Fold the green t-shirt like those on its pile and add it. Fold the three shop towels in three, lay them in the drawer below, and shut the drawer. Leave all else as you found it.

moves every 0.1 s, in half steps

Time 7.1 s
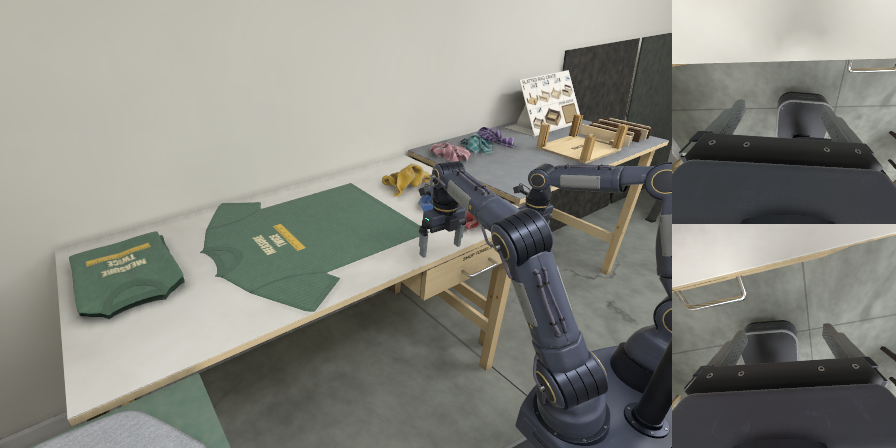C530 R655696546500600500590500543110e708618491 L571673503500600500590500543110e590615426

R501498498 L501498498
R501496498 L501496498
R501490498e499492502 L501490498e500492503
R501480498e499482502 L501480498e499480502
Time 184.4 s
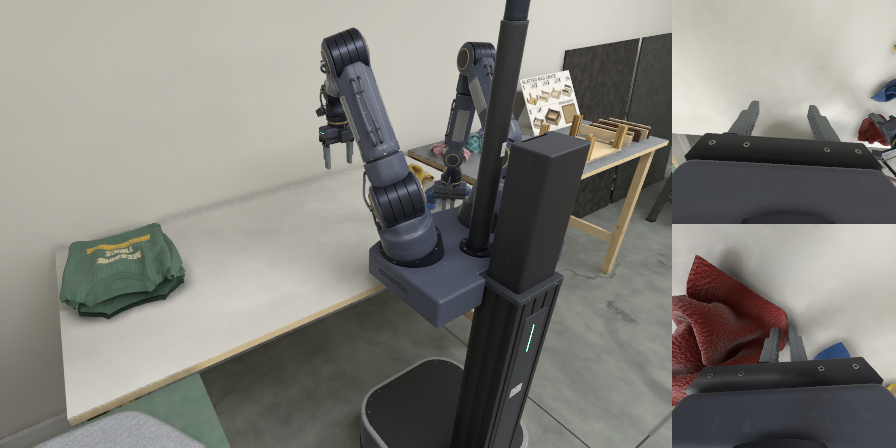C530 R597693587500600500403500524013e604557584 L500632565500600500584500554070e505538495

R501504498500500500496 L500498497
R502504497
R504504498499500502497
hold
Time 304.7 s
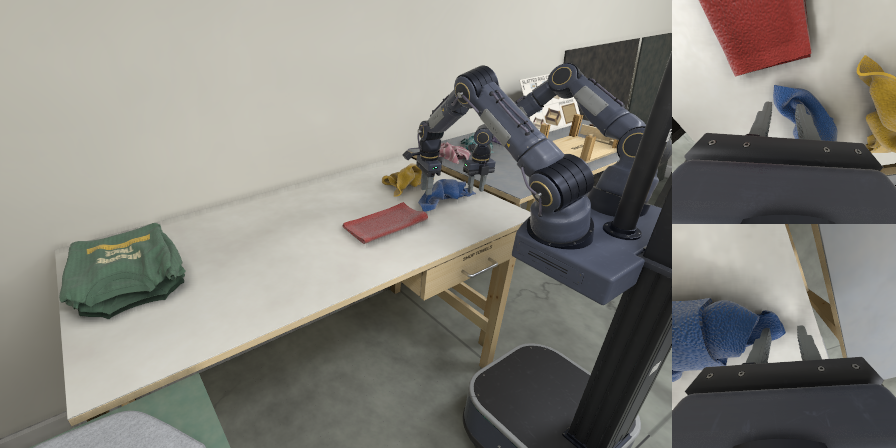C530 R636692635499600500597501522038e690580611 L580675603500600500478500598033e594568543

R506512499
R506512499
R507512501500500497493e498516506
Re498514506
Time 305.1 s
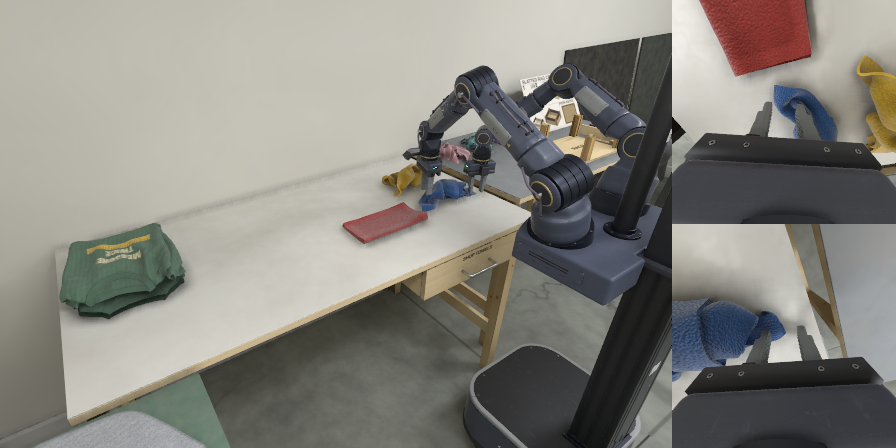C530 R636692635498600500597502522038e691581611 L580675603500600500478500598033e594568543

hold
hold
R507512498501500496495
hold
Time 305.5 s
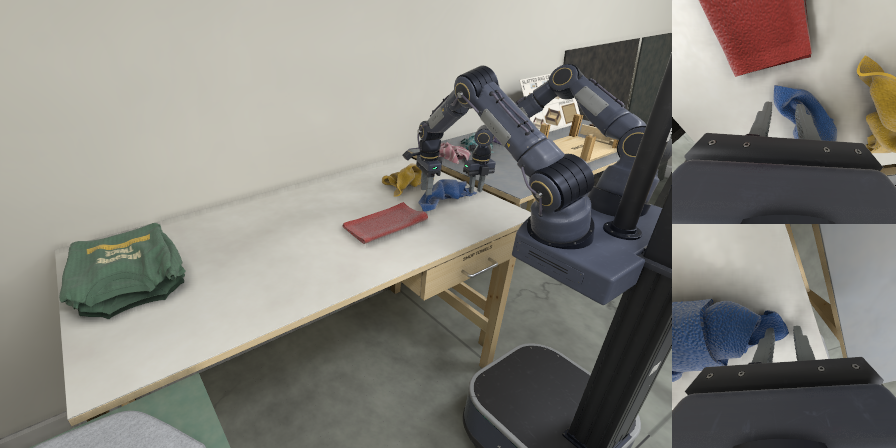C530 R636692635498600500597502523026e691581611 L580675603500600500478500598033e594568543

R505512497501500496494
R502512497
R502512497501500496495
R501512496
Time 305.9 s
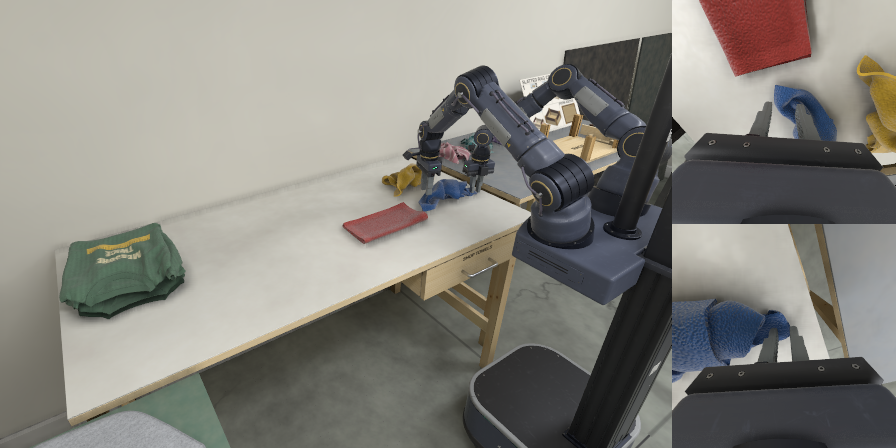C530 R635692635498600500597501523016e690581611 L580675603500600500478500598033e594568543

R502512497500500497494
R501512496
R502512497498502496496
R501512496
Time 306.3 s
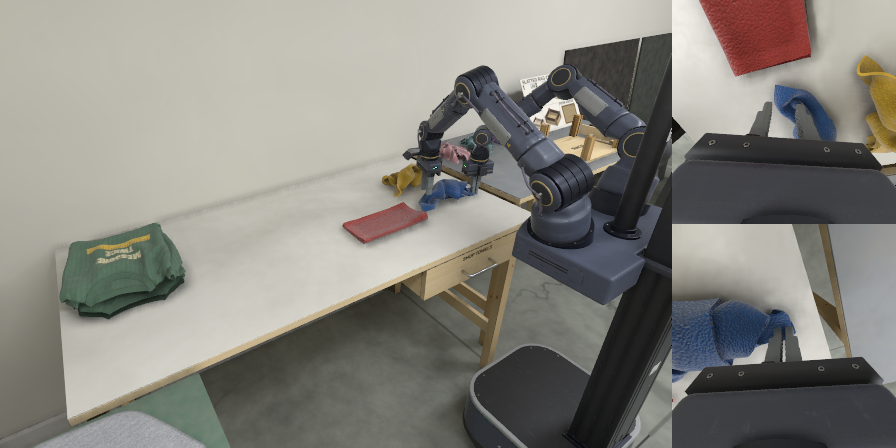C530 R634692635499600500597501522003e689582611 L580675603500600500478500598033e594568543

R502512497500500497495
R501512496
R501512496
R499512494
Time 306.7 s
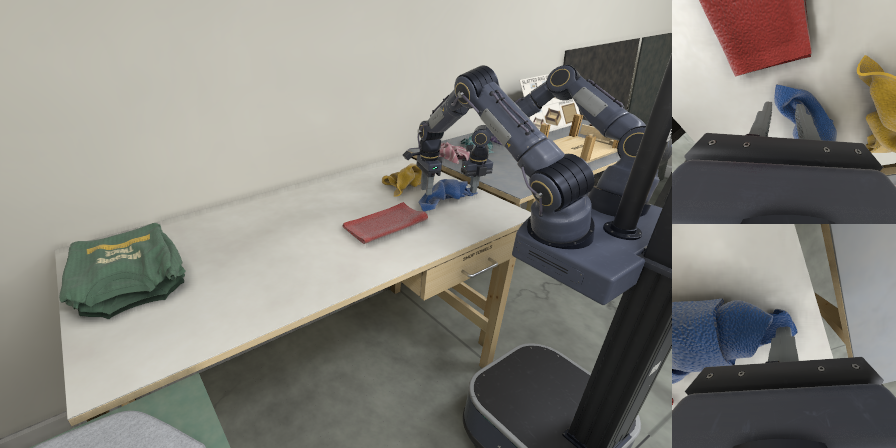C530 R634692634499600500597501522000e689582611 L580675603500600500478500598033e594568543

R499510494
R502498494
R505484494
R508472493
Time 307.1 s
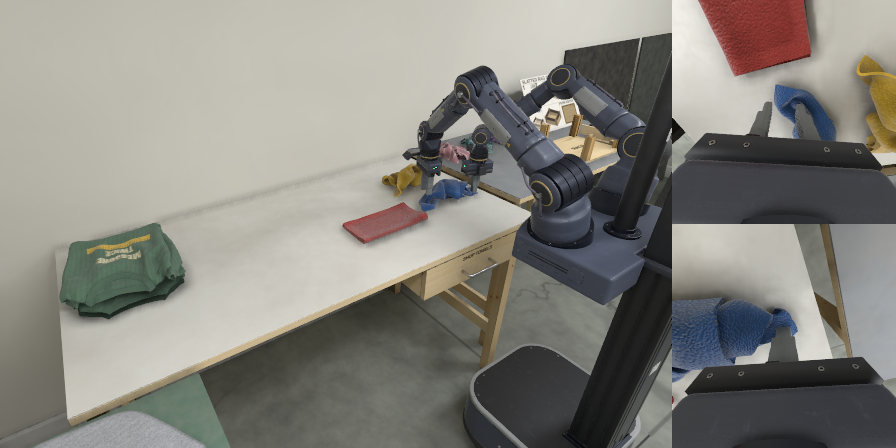C530 R634691634500600500597500522000e689581610 L580676603500600500478500598033e594568543

R509464495
R511462496
R508466496
R505478497
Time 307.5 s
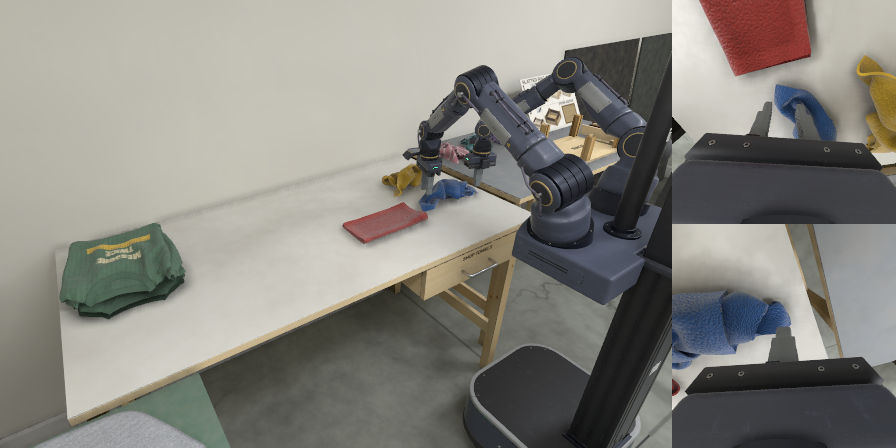C530 R636683634500600500597500523000e692575609 L580675603500600500478500598033e594568543

hold
hold
hold
hold
R503498502500500503510
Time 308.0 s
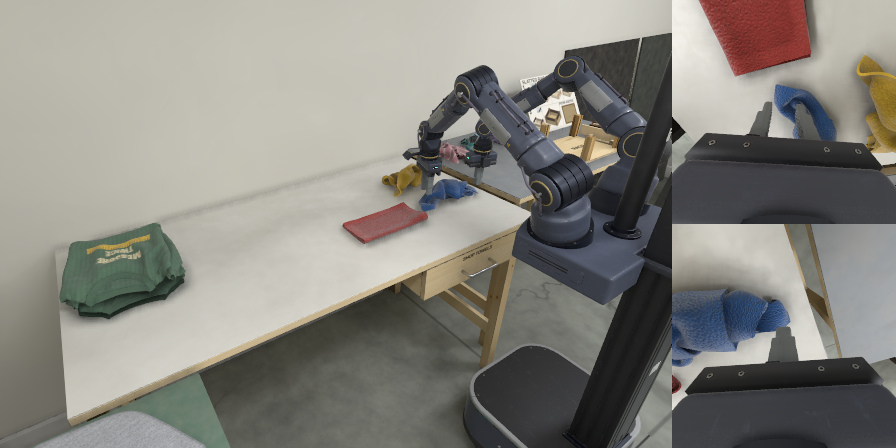C530 R636683633500600500597500523000e692574609 L580675603500600500478500598033e594568543

R505500506499500507517
R507500511498500509500
R507502511498500509524
R507504511499500512500
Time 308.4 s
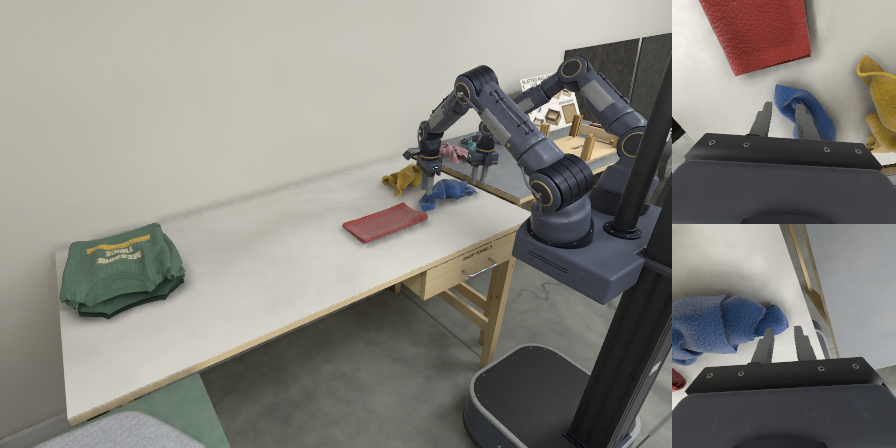C530 R637683636493600499597507522029e696575610 L580675603500600500478500598033e594568543

R507506508497500513509
R503508505499500512500
R503512502498500509500
R503522500498500506500
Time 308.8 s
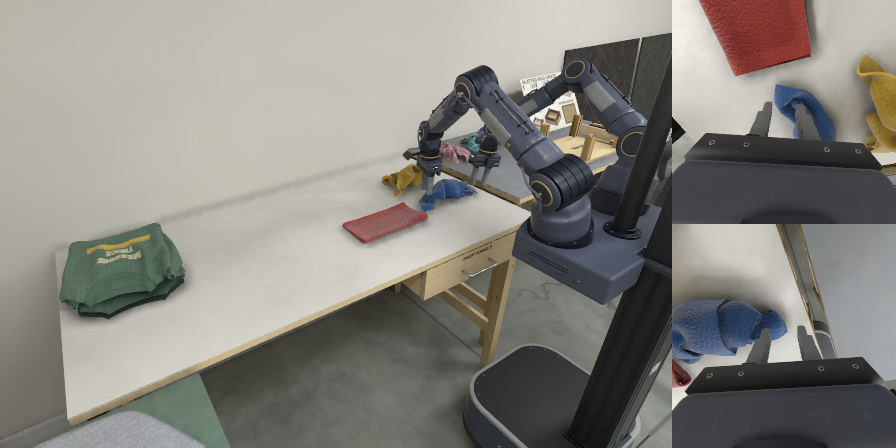C530 R638686637485599497596515522038e701577613 L580675603500600500478500598033e594568543

R501530498
R501528498e497526510
R501522498
R502516497
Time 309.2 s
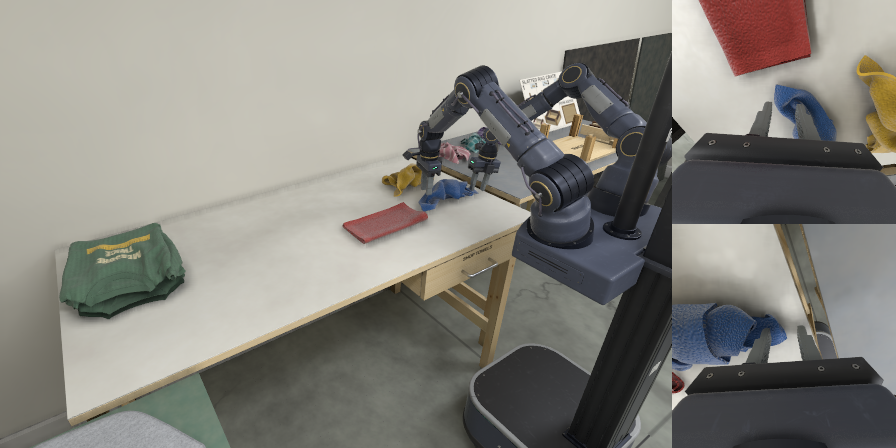C530 R638692637485599496596516522038e701581615 L580675603500600500478500598033e594568543

R501510498
R501508498
R501508498
hold
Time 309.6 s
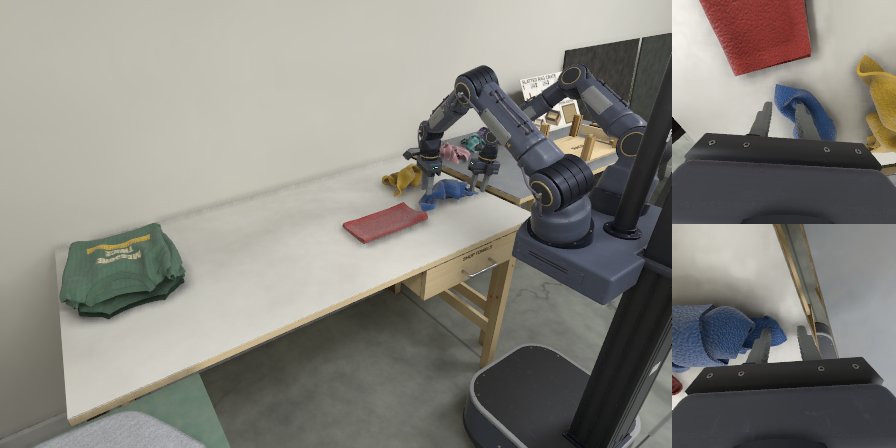C530 R638693637484599497596516522038e700582615 L580675603500600500478500598033e594568543

hold
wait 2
R502506497501500493500
R502508494503500487500
R501508493502500484500
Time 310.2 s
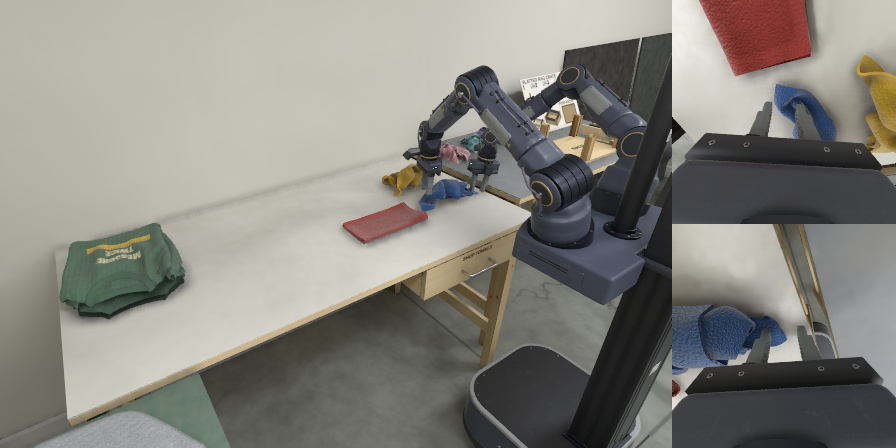C530 R638693637488599498597513523038e698582614 L580675603500600500478500598033e594568543

R501510493502500484496
hold
R503510492499500494492
R502512494
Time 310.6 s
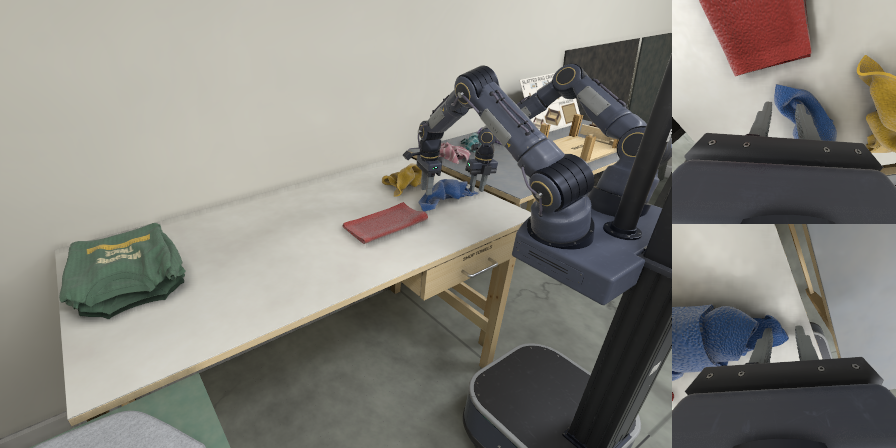C530 R637692637493600499597507522030e694581613 L580675603500600500478500598033e594568543

R504512495501500496496
hold
R504512495498500496495
R502512494498500496500
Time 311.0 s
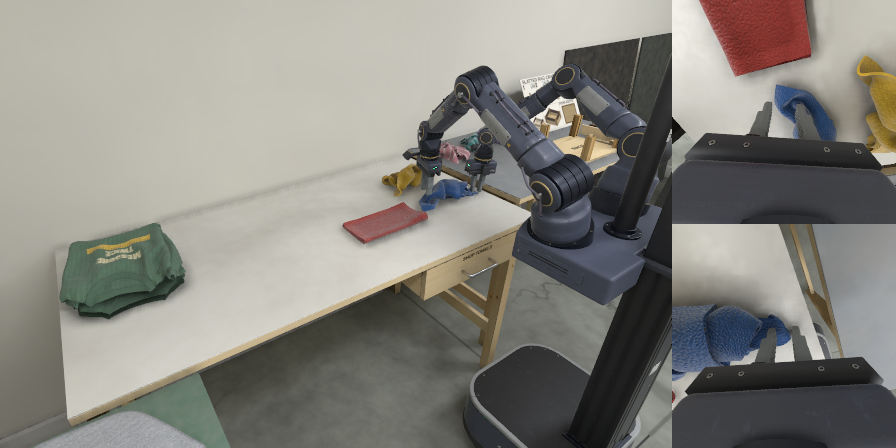C530 R636692637493600499597507522021e694582613 L580675603500600500478500598033e594568543

R504512495498500496494
R502512494
R504512495501500496496
R502514494
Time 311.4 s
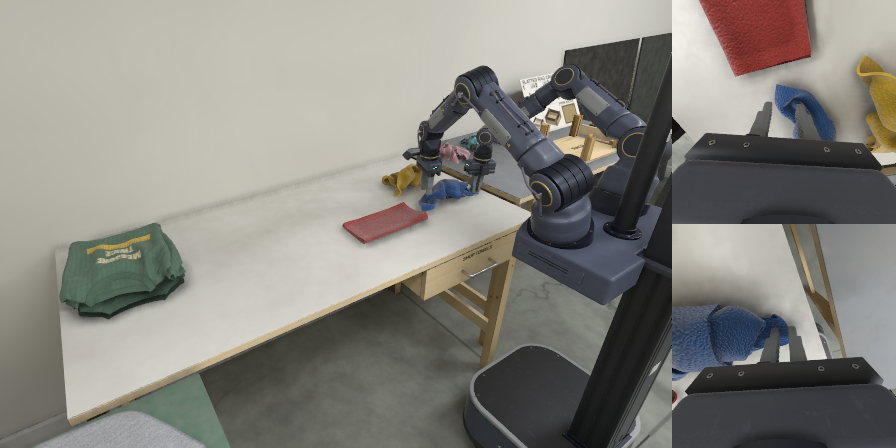C530 R636692637493600499597507522012e693582612 L580675603500600500478500598033e594568543

R504514495500500497496
R502514494
R504514495498500496497
R502514494
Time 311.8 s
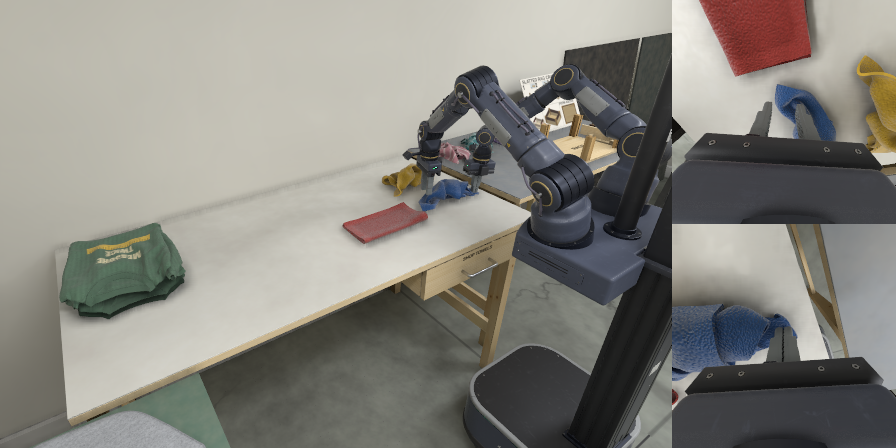C530 R635692636493600499597507522001e692582612 L580675603500600500478500598033e594568543

R504514495
hold
R501514496
hold
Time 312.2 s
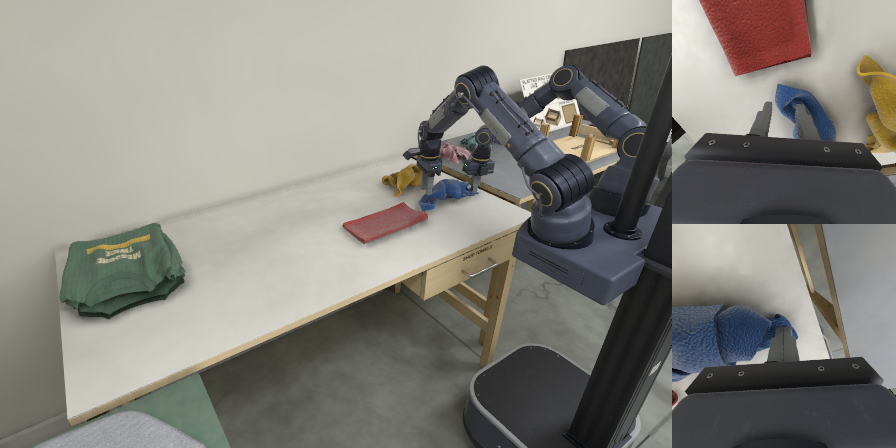C530 R635692636494600499597506522000e692582612 L580675603500600500478500598033e594568543

R499514494
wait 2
R499506494
R499498492
R499488492
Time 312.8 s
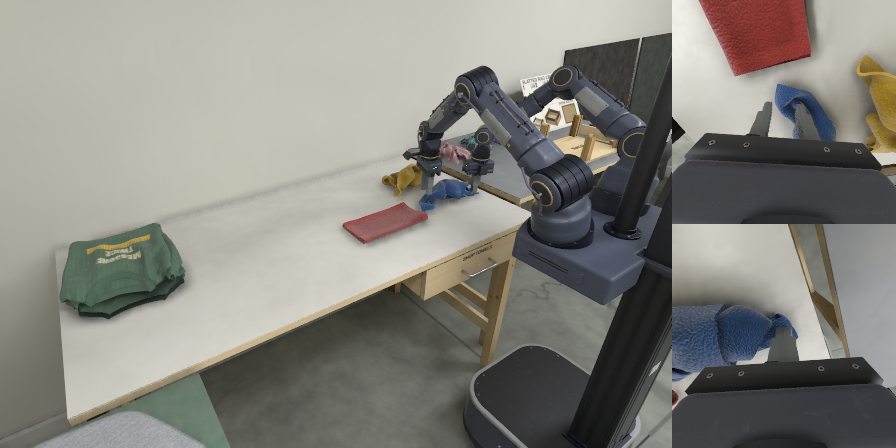C530 R634692636495600499597505522000e691582612 L580675603500600500478500598033e594568543

R499476492
R501474493
R501478493
R501488496
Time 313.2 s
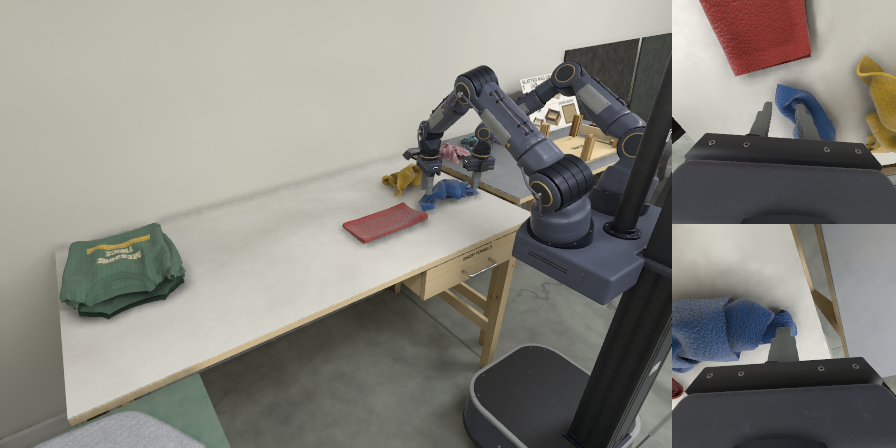C530 R634687635495600499597505522000e692578611 L580675603500600500478500598033e594568543

hold
R500498500
hold
R501498498
hold
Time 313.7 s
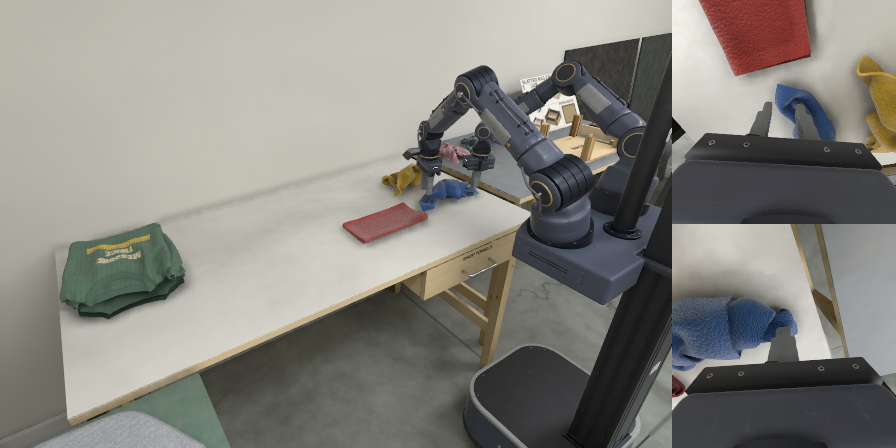C530 R634687635495600499597505522000e692578610 L580675603500600500478500598033e594568543

R504504498501500498500
R510512497501500496500
R512518497502500494500
R510518497502500494500
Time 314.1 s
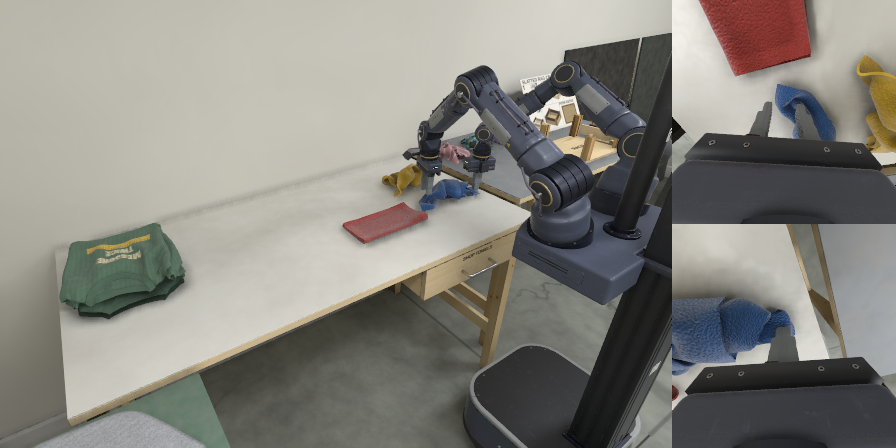C530 R635689635497600499598503522000e691579610 L580675603500600500478500598033e594568543

R507518498501500496500
R504516498
R501514498
R501510498
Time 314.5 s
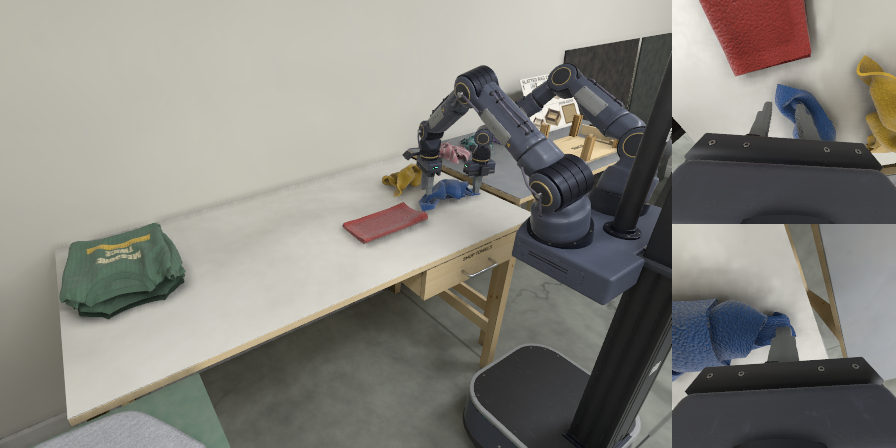C530 R636692635499600500598501522000e689581610 L580675603500600500478500598033e594568543

R504510498501502498500
R507510498501506498500
R511510496498508499500
R516510495498510499500
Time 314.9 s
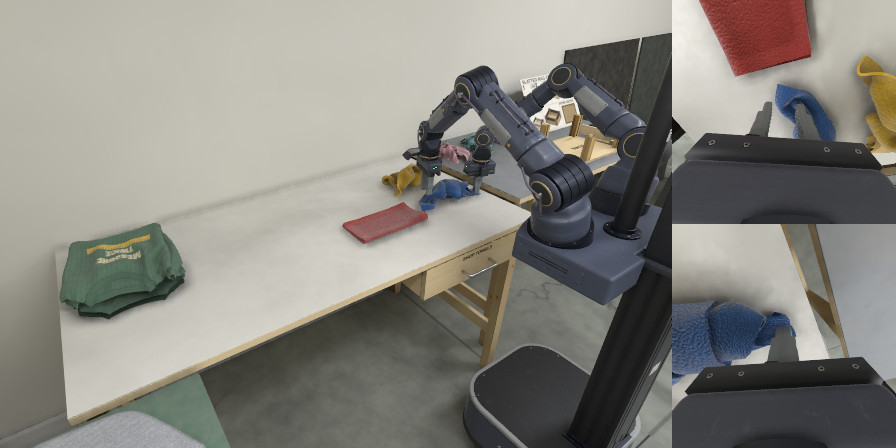C530 R636692634499600500598501519000e689580610 L580675603500600500478500598033e594568543

R523510493498510499500 L501498498
R528510494500510497500e511504506
R528510494500512497500
R528510494500512497500
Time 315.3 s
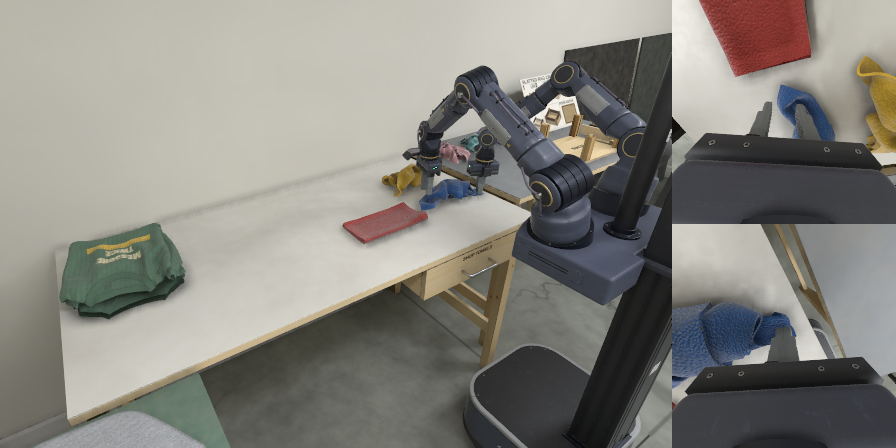C530 R640692634499600501599501511000e692579611 L580675603500600500478500598033e594568543

R526510492498510496500
R523510493497510498500
R518508494498508499500
R514506495500508497500
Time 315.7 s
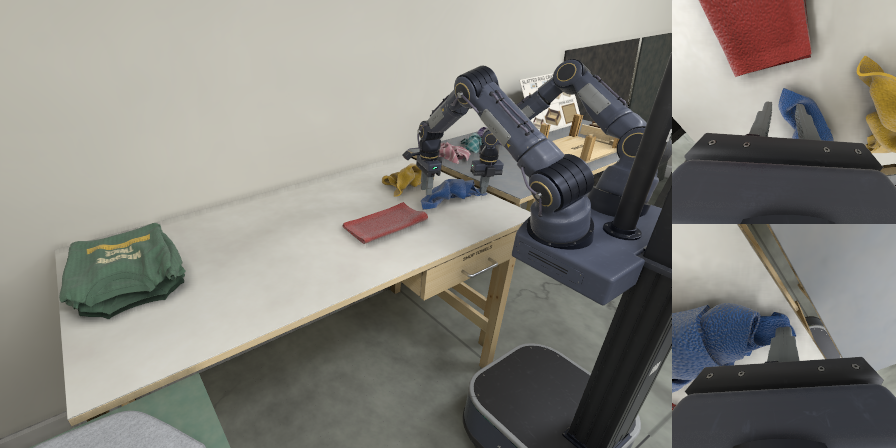C530 R643692633499600500600501504000e694577610 L580675603500600500478500598033e594568543

R509500495500504497508
R508490496
R505484497498502499516
R501482498
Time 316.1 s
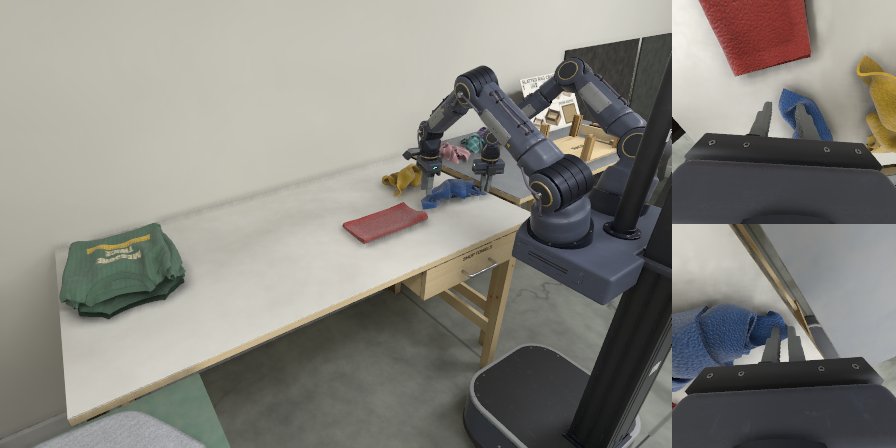C530 R644691633499600500600501501016e694575610 L580675603500600500478500598033e594568543

R498482499500500500513
R496484499
R494486498500500500513
R496486499
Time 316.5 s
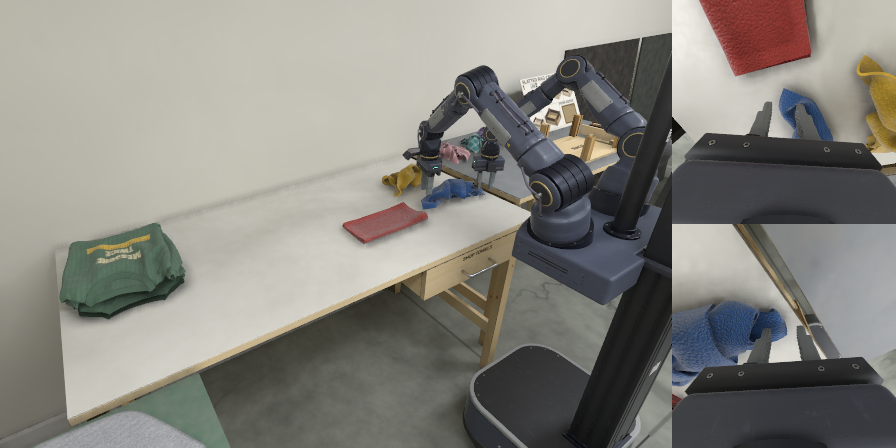C530 R643687633499600500600501501042e695574609 L580675603500600500478500598033e594568543

R496490499
R498494499
hold
hold
hold
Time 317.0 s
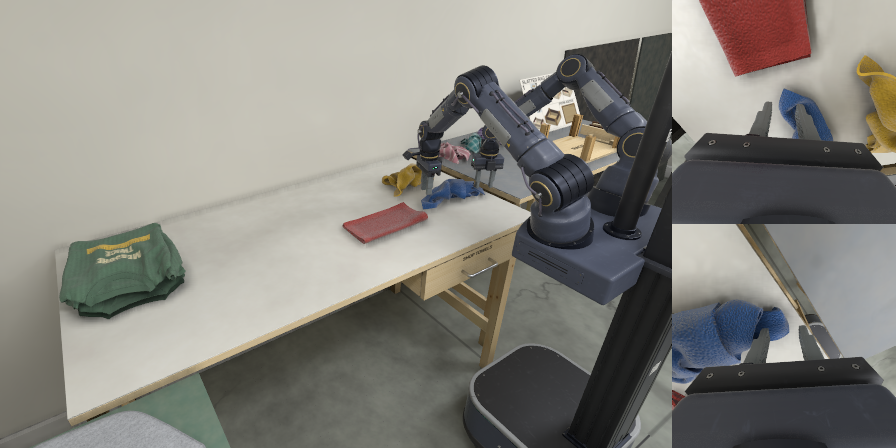C530 R643686633499600500600501501042e695573609 L580675603500600500478500598033e594568543

R496498499500498510500
R493498499500496520500
R493500499500496526500
R491504498500496523500
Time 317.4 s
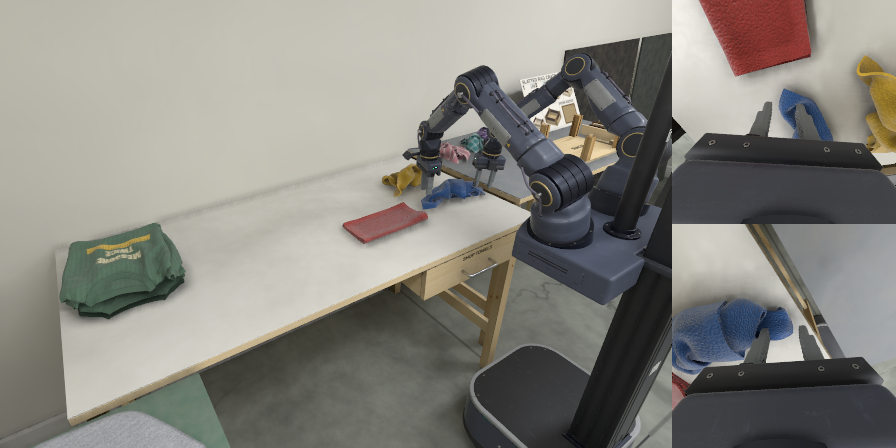C530 R641686633487599499599513504042e700573610 L580675603500600500478500598033e594568543

R493510499501496516500
R497518498
R501520498
R501520498
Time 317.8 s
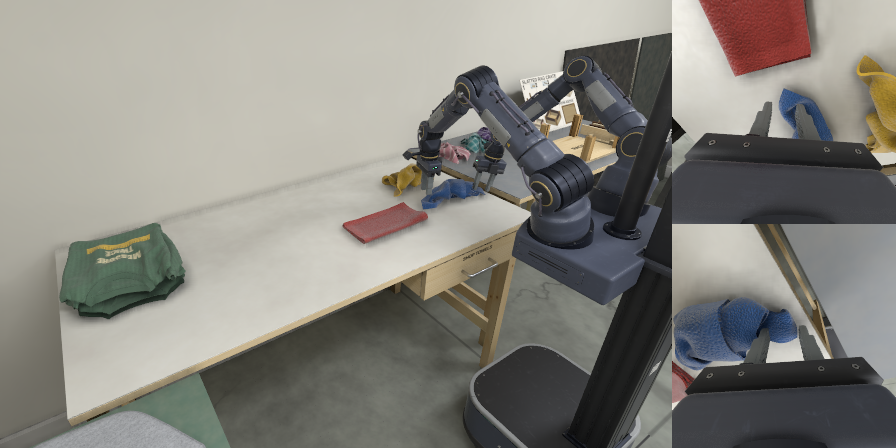C530 R640690634481598499598519505042e702576612 L580675603500600500478500598033e594568543

R501516498
R501512498
R501508498
R501506498
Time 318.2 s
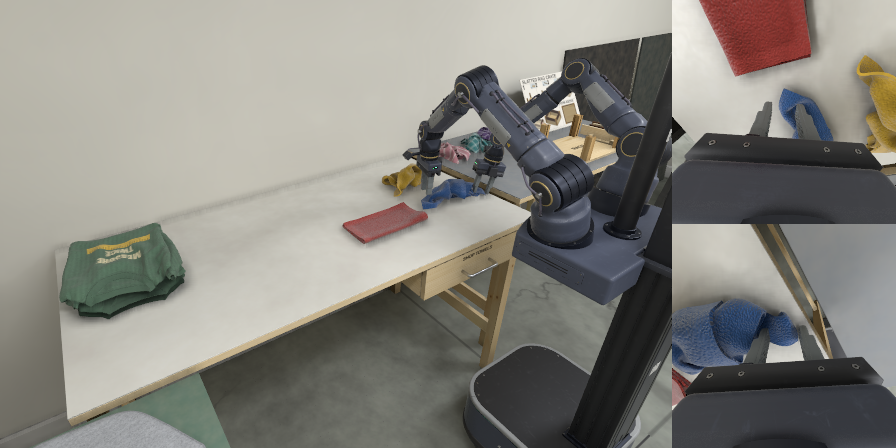C530 R640692634480598499598520505042e701577613 L580675603500600500478500598033e594568543

hold
hold
R501504498498500499494
hold
hold
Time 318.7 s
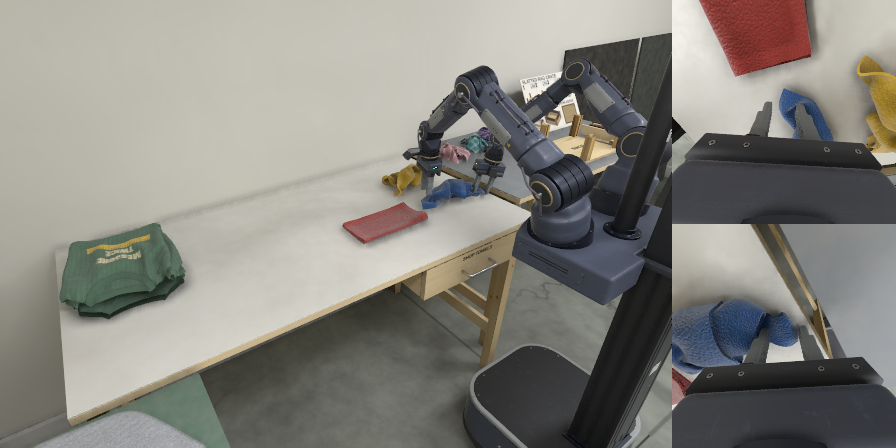C530 R640692634480598499598520505037e702578613 L580675603500600500478500598033e594568543

R502504497501502498500
R502504497501502498497
R502504497500500500500
R500504497500500503494
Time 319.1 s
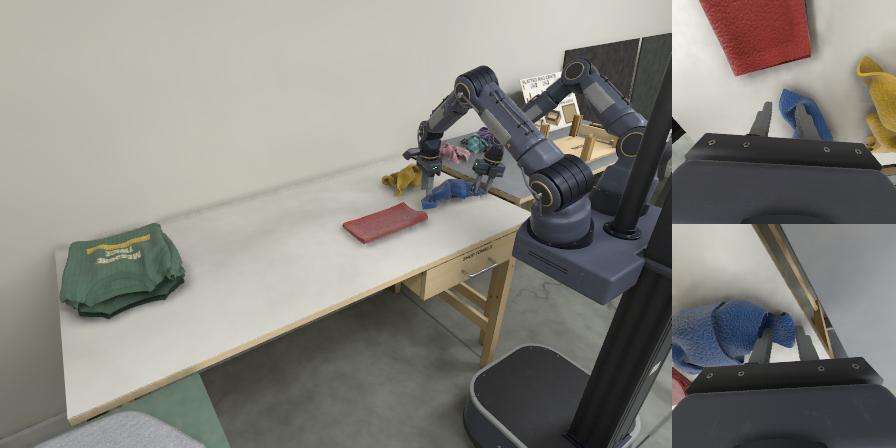C530 R640692634479598499598521505033e702578613 L580675603500600500478500598033e594568543

R498504496499500504500
R498504496499500504497
R497504498499500507500
R497504498499500507494
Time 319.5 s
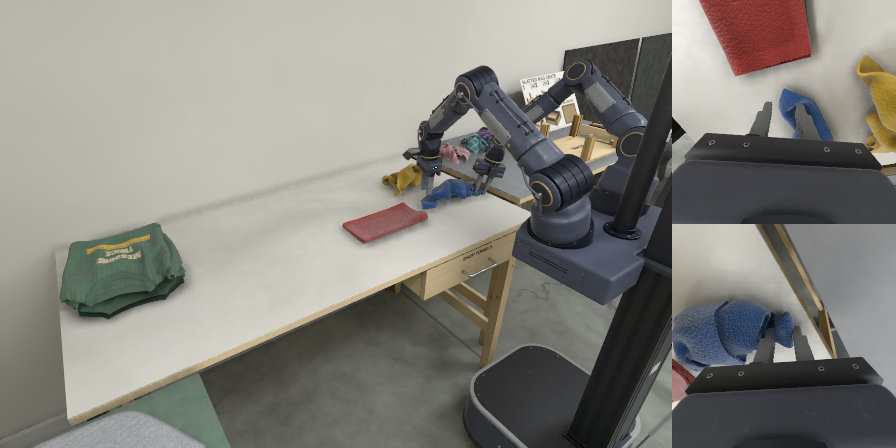C530 R639692634475597499597525505025e704578614 L580675603500600500478500598033e594568543

R495504496499500507500
R497504498501500506496
R495504496
R495504496500500500493
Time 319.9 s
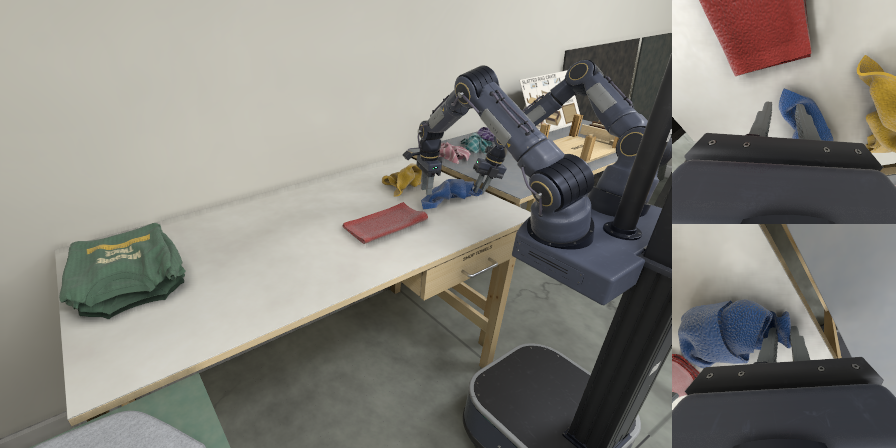C530 R638692634470595499595530505018e706579615 L580675603500600500478500598033e594568543

R495502496
R497504498500500500495
R495504496
R495504496
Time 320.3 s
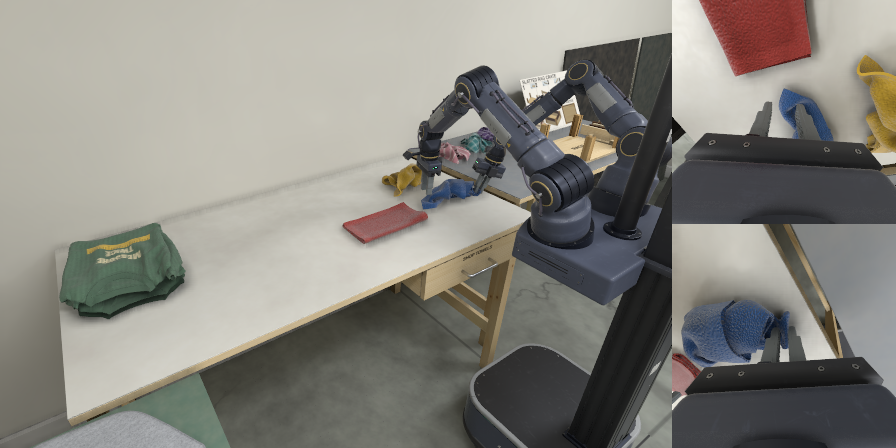C530 R637692634470595499595530505011e706579615 L580675603500600500478500598033e594568543

R495504496
R495504496498500499495
R494504498498500499495
hold
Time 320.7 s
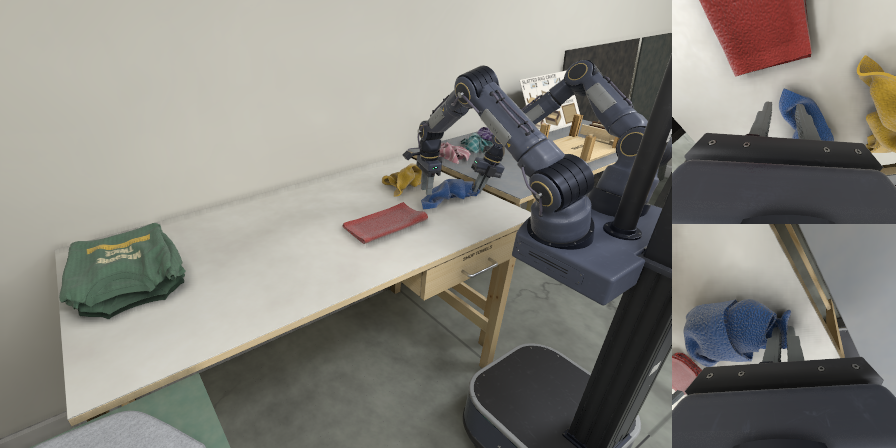C530 R636691633470595498595530504008e705579615 L580675603500600500478500598033e594568543

R498506499
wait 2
R501504498
R502496497501500496500
R504484495502500491500
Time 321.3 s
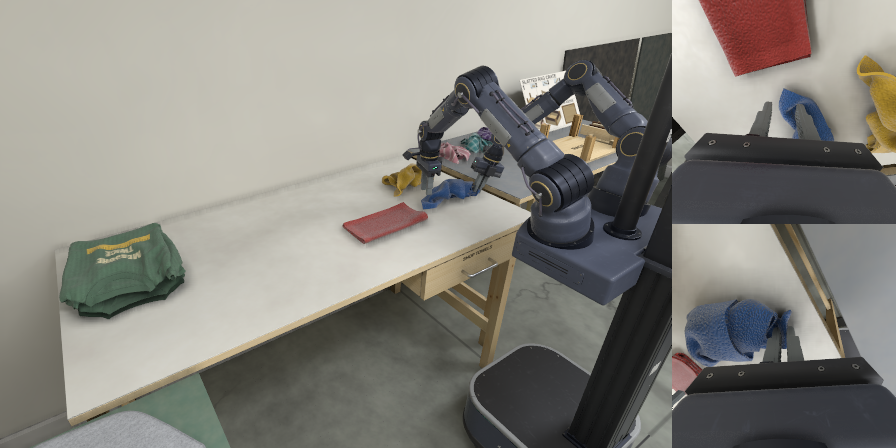C530 R636691633470596498595530504007e705579614 L580675603500600500478500598033e594568543

R504472495503500487500
R506464495503500487500
R506464495501500488500
R506470495500500490500
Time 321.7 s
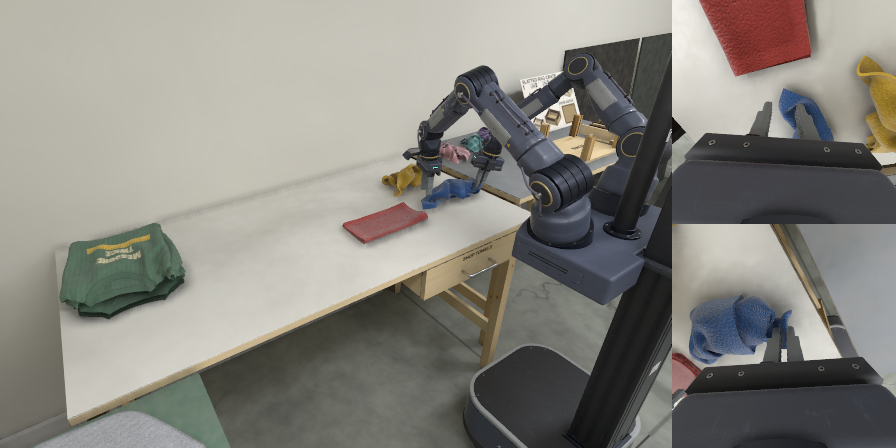C530 R637684633480598499598520505007e701573610 L580675603500600500478500598033e594568543

R502482497501500493500
hold
R501498498
hold
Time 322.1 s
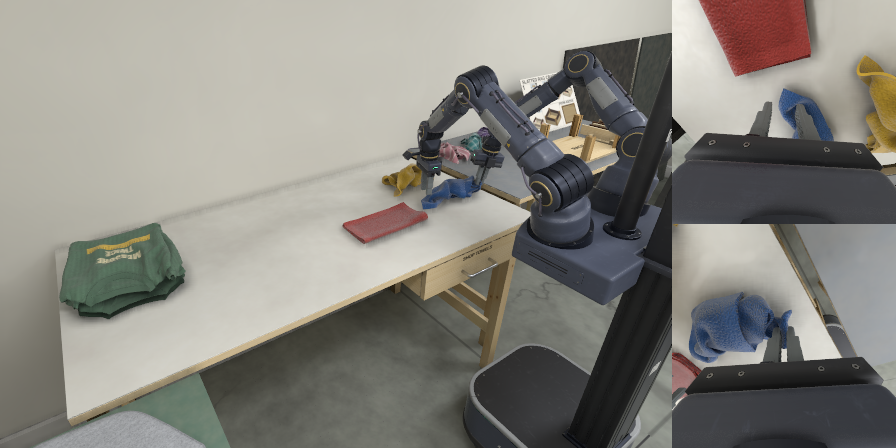C530 R637682632483598499598517505007e701571609 L580675603500600500478500598033e594568543

R501494498500498500500e506506505 L500496497501500498500
R501478493503494500500 L493484489506498489500
R503462487507490498500 L484472482509494479503
R500450480508488496500 L479464478511494473500
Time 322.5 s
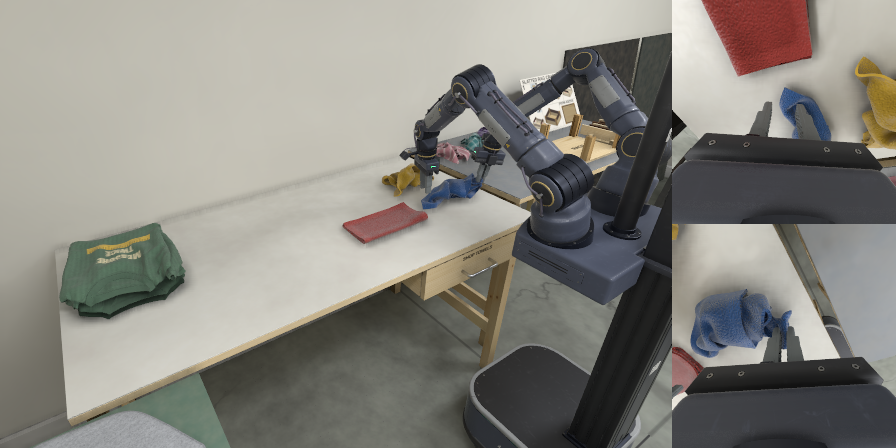C530 R638678631483599501598517509007e702568608 L578672602508600504476498597033e590567538

R502450481508488496500 L482464478512494471504
R499452484507488498500 L483466479511494473500
R499450484507488498500 L486464479511494473506
R498450483507486498500 L489464481512494471500
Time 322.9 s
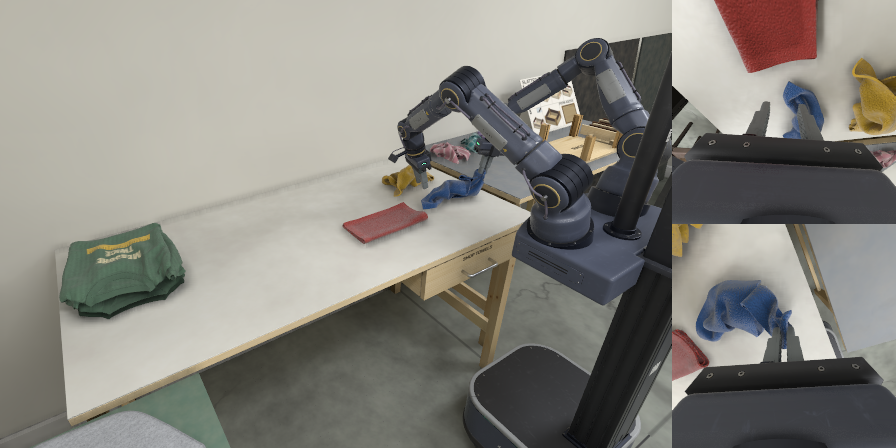C530 R637667628484599505597514518007e704560602 L574665597528595513471495596039e580566527

R498450480507486498500 L492464481512494471500
R496450482507488498500 L494466482511494470500
R496452482507488498500 L498466483512494469500
R495452484508488496500 L498464483513492467500
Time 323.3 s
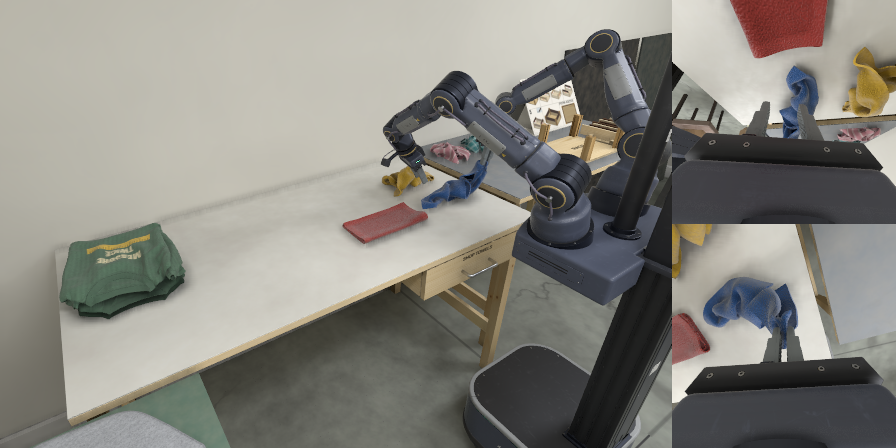C530 R637657624485599509595512528007e706554597 L573658594547585523465494594039e573567518

R494450482508488496500 L499464482513492467503
R492450481507488498500e509484485 L502464481514492465500
R490452480507486498500 L502464481514492465500
R491452483507488498500 L503464480513494467500
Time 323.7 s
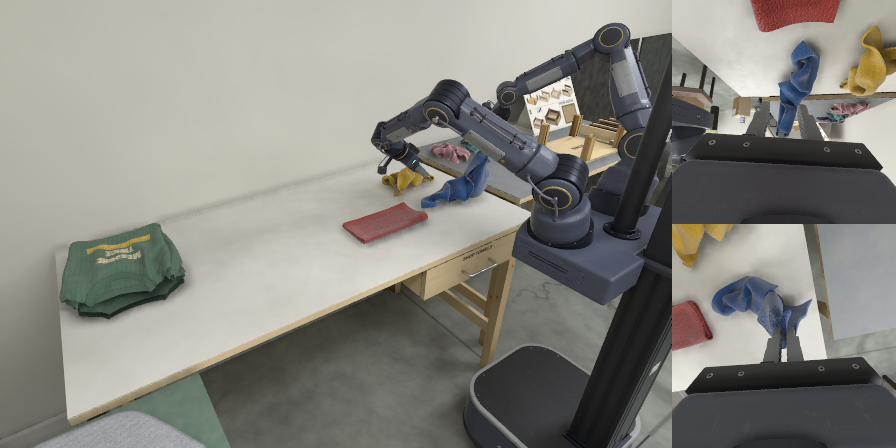C530 R634646620486598513592508537007e708549592 L573650590565568535458494590040e567571509

R489450481507488498500 L503464480513494467500
R488450480507488498500 L506464479514492465500
R486450479507488498500 L508464481514492465500e474528462
R486452479507488498500 L508464481513494467500
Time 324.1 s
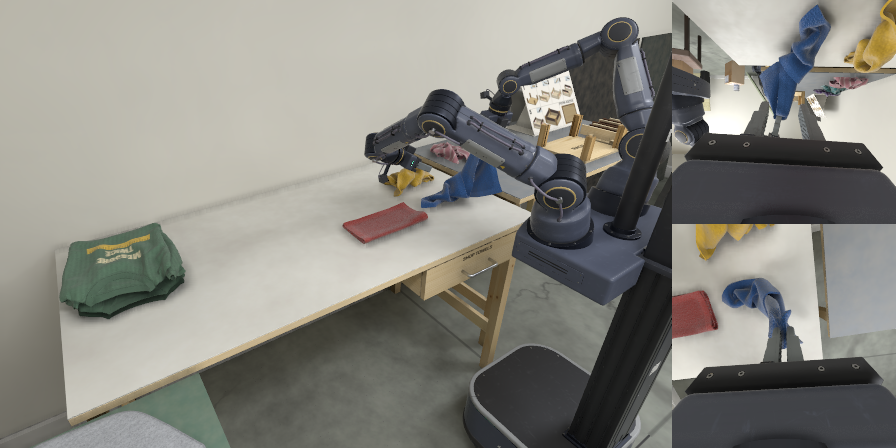C530 R631635616486598517589504545007e709545588 L573642586577545545451495587042e562575501

R483452479507486498500 L509464479513494467500
R483450479507488498500 L512464479514492465500
R485454481507488498500 L510468480513492467500
R491470488 L508480486508496481500
